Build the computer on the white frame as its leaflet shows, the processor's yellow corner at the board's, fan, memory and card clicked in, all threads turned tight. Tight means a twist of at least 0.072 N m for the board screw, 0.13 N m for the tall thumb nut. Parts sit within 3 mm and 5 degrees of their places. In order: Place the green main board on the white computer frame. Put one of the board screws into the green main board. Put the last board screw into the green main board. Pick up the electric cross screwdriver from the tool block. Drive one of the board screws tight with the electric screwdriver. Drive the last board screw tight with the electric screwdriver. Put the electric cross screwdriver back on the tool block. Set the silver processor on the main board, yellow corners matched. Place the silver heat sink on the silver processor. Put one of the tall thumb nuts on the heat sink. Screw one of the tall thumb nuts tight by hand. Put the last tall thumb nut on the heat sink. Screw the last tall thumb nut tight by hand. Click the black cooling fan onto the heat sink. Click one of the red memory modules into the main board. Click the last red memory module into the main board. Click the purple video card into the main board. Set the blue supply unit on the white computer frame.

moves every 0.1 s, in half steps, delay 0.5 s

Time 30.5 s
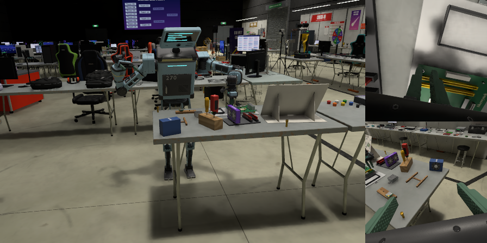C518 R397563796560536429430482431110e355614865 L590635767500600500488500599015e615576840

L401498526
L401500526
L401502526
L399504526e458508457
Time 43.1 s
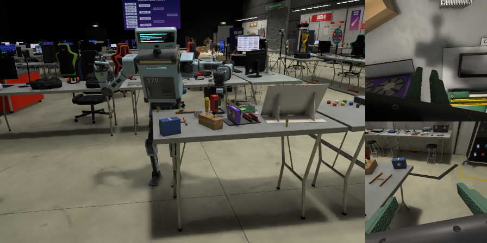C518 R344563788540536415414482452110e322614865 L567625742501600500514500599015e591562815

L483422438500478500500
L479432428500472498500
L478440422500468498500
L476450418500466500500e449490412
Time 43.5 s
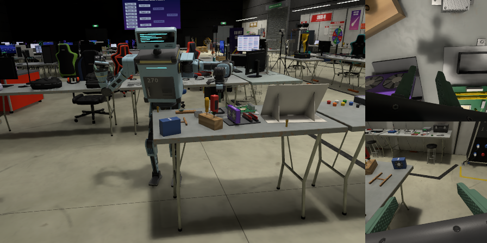C518 R344563788539536415414482452110e322614865 L566613738500600500510500599052e590563810

L475460414498464500500e444480417
L475472412498464500500e442466425
L475482414498466500500e439460431
L478490418498468498500
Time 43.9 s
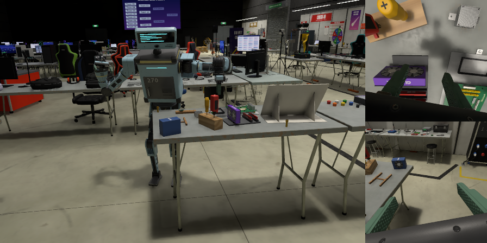C518 R344563788539536415414482452110e322614865 L562597724500600500492500600062e582565792

L480500422498472498500
L483512436498480500500
L488518453498488500500
L496512476
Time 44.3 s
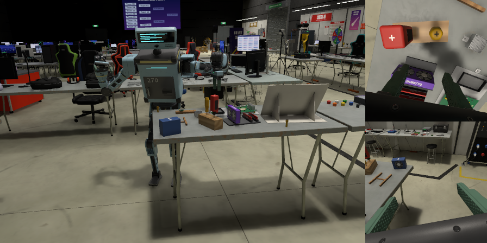C518 R344563788539536415414482452110e322614865 L555588703499600501463499593062e569558775

hold
hold
L500502500
hold
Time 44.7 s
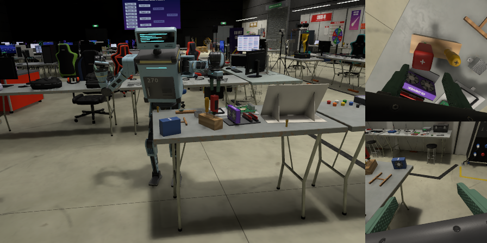C518 R344563788539536415414482452110e322614865 L551589690500600501449499586062e556555764

hold
L498516502500498500500
L496532504502496502500
L496542504
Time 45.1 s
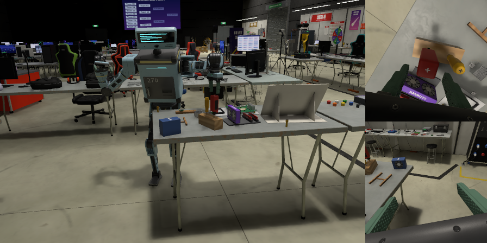C518 R344563788540536415414482452110e322614865 L551590689500600500449500586062e555555763

L496546502500498502500
L498548502
L500546500
L500546500
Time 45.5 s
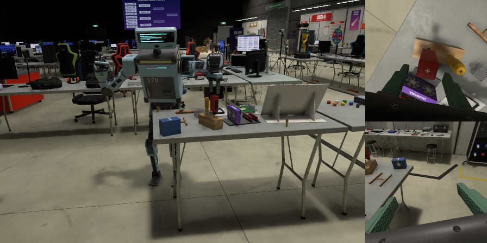C518 R344563788540536415414482452110e322614865 L551593689500600501447499585062e556557764

L500544500
L500536500
L500526500
L500512500
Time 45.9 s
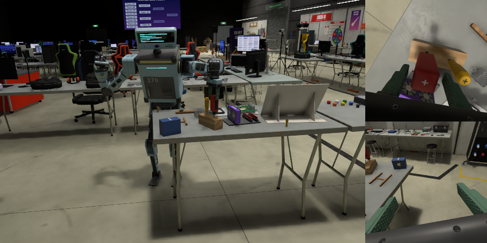C518 R344563788540536415414482452110e322614865 L550602690499600500447499585062e558562765

L500504500
hold
hold
L500500500500500500460
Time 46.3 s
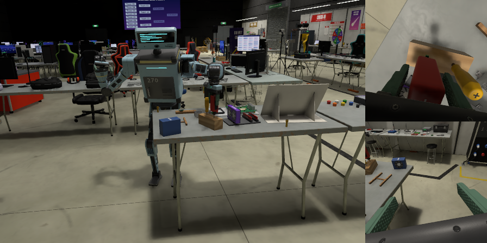C518 R344563788540536415414482452110e322614865 L550611689499600501447499585062e558566766

L500500500500500500460
L500500500500500500460
L500500500500500500460
L500498500502500500490
L500494500500500500490
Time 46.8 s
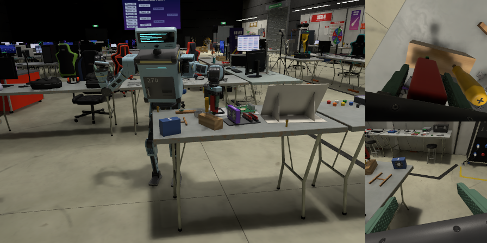C518 R344563788540536415414482452110e322614865 L550612689499600500447499585057e559566766

L500486502500500500490
L500478502
L498472500
L498468500
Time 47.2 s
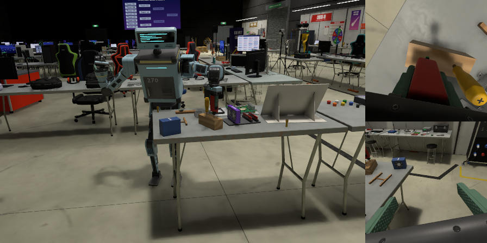C518 R344563788540536415414482452110e322614865 L550612689499600501447499585042e558566765

L498462502500502498500
L500456502
L500450502
L500446500498500500500
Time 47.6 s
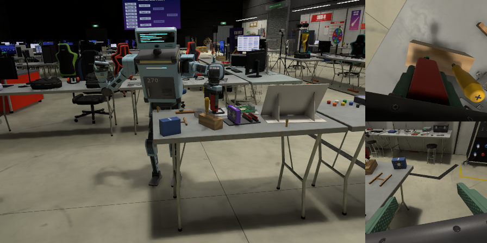C518 R344563788540536415414482452110e322614865 L550609689499600501447499585042e558565765

L500442504498502498500
L501438518500504498500
L505440539500508500500
L519458568500510500500e564484553
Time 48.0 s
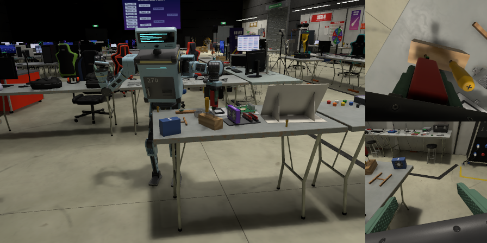C518 R344563788540536415414482452110e322614865 L550601690499600501447499585042e557561765

L531480591500512500500
L540494599502514502500
L545500598502514502500
L547504598502514500500
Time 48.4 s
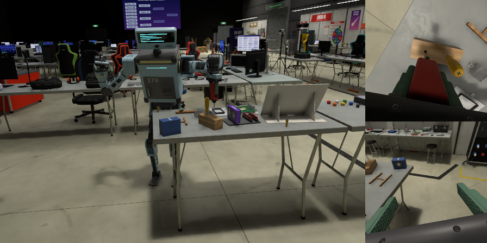C518 R344563788540536415414482452110e322614865 L550587694500600500450500587042e560556767

L549506596502514500500
L551508594502514500500
L555510593502512500500
L557512591502512500500
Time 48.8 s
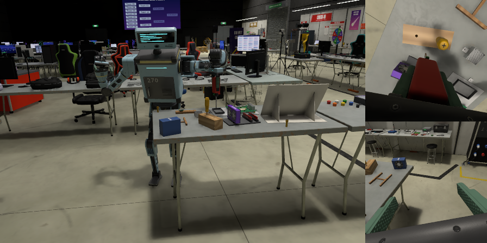C518 R344563788540536415414482452110e322614865 L559584714500600499459501591042e577557784

L559514589502514500500
L560516585500514500500
L562520581500512500500
L562526575502512500500
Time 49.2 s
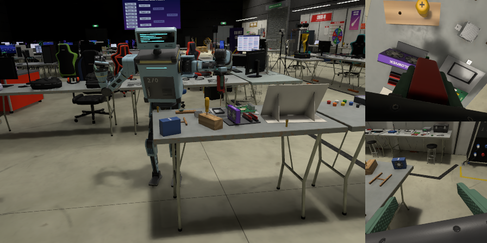C518 R344563788540536415414482452110e322614865 L570586734500600500468501595042e588559804

L561532567502512500500
L552540550500512500500e499502562
L539544535500510500500e498508548
L523542520
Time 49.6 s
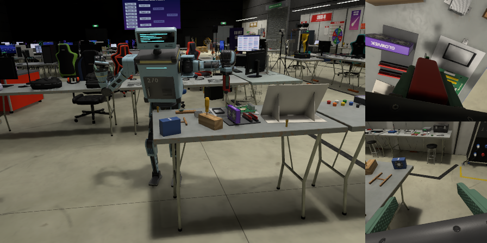C518 R344563788540536415414482452110e322614865 L583590753500600499478501598042e593559826

L511534509500502500500
L504520502
hold
hold
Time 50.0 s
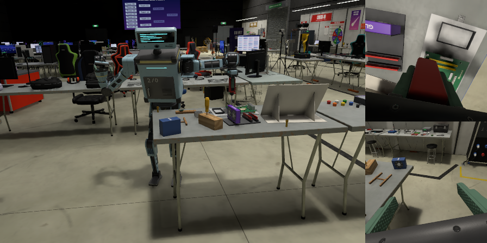C518 R344563788540536415414482452110e322614865 L594598764500600500486500599042e593559840

hold
L498500500
L496504502500500502500
hold
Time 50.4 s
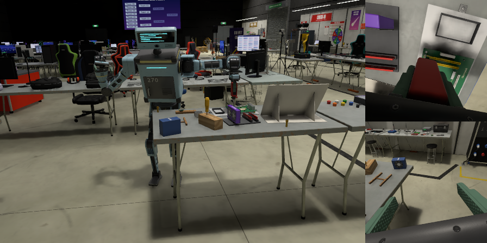C518 R344563788540536415414482452110e322614865 L596604766500600500488500599042e593559842

hold
hold
L498500500
L498504500
L498508502
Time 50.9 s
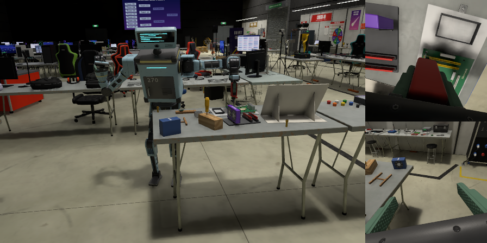C518 R344563788540536415414482452110e322614865 L595605766499600500488500599042e593559843

L500508502
L500506500
L500506500
L500510500
L500512500
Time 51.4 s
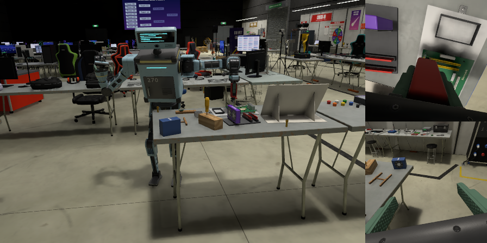C518 R344563788540536415414482452110e322614865 L595607766499600499488500599042e593559843

L500514500
hold
hold
hold
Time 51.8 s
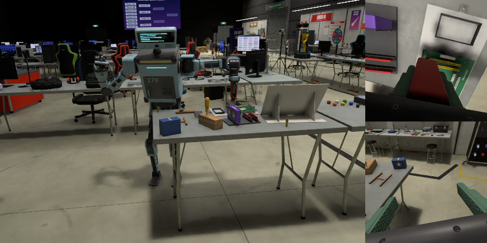C518 R344563788540536415414482452110e322614865 L595607766500600499488501599042e593559843

L500514500
hold
hold
L500514500
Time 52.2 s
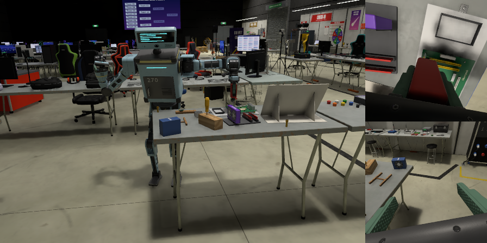C518 R344563788540536415414482452110e322614865 L595607766500600499487501599042e593559843

L500514500
hold
L500514500
hold
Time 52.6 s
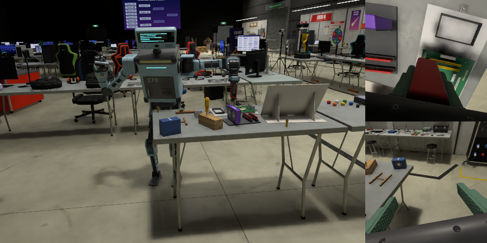C518 R344563788540536415414482452110e322614865 L595607766500600499487501599042e593559843

L500514500
hold
L500514500
hold
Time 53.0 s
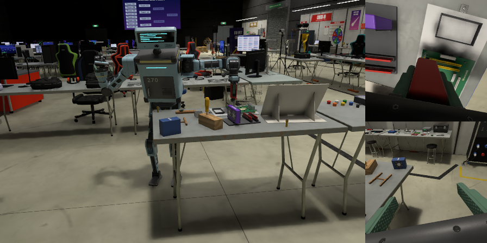C518 R344563788540536415414482452110e322614865 L595607766500600499487501599042e593559843

L500514500
hold
hold
hold
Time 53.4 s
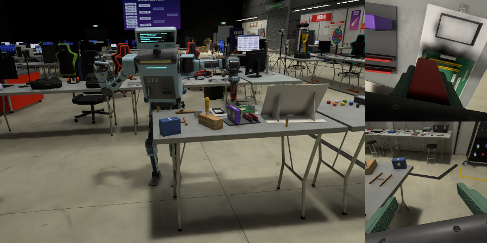C518 R344563788540536415414482452110e322614865 L595608766500600499487501599042e593559843

hold
hold
hold
L498514500500506500500
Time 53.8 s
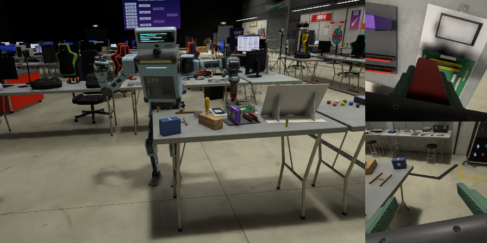C518 R344563788540536415414482452110e322614865 L595608766500600499487501599042e593559843

hold
hold
hold
hold
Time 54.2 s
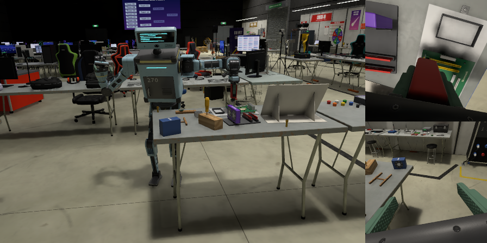C518 R344563788540536415414482452110e322614865 L595608766499600499485501599042e593559843

hold
L500504500
L500494500
L500480500
L500466500
L502450502
L503434508
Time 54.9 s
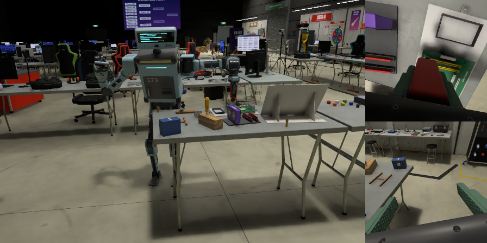C518 R344563788540536415414482452110e322614865 L595608766500600499486501599042e593559843

L516456529e499506516
L539476545
L553484562e490490553
L558486575e485476561
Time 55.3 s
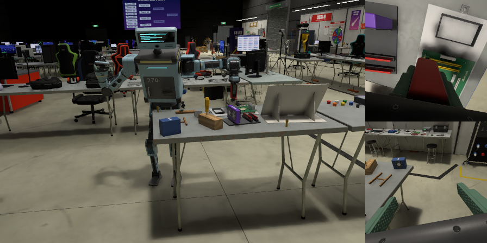C518 R345562788539536415414482452110e322614865 L596606765499600499487501599042e593558843

L562488579e481466563
L562494577e479470559
L564502577502500498500e480484553
L564506577e483496545
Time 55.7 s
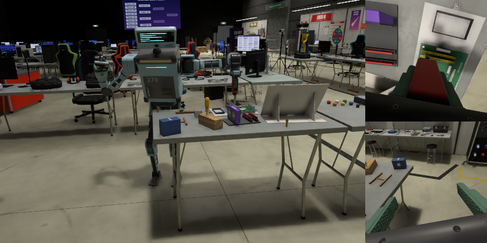C518 R345563788540536415414482452110e322614865 L603597775499600499488501599042e592558850

L562510577e485502539
L559514573e485504533
L550520560e488506525
L540524549
